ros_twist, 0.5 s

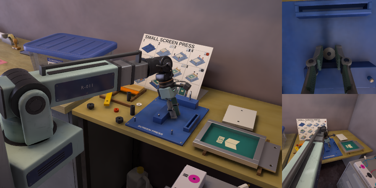R 581 -271 28, 0 -37 -93, -100 0 0, 24. Base. Camera -402 -645 644, 78 44 -45, 51 -86 4

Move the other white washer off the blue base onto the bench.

twist: {linear: {x: 0.015, y: -0.024, z: 0.045}, angular: {x: -0.02, y: -0.02, z: 0.00}}
gripper: {position: 0.000}
cmd_vel: {linear: {x: 0.000, y: 0.000}, angular: {z: 0.000}}
